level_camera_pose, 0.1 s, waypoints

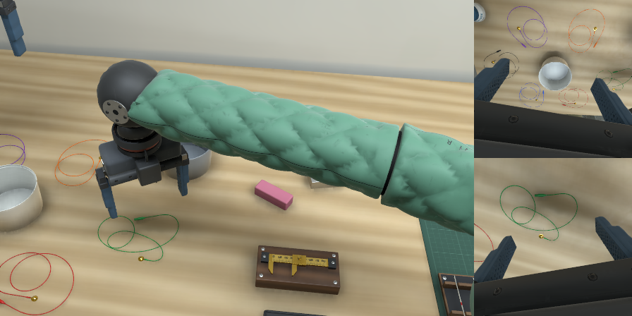R -132 601 516, 0 100 0, 91 0 42, 107. L -392 417 681, 0 100 0, 97 0 -26, 110. Camera 692, 1 70 71, 100 -2 0
R467650379500600500591500542107 L402604420500600500597500474110

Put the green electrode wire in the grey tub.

R467651379500600500591500542104
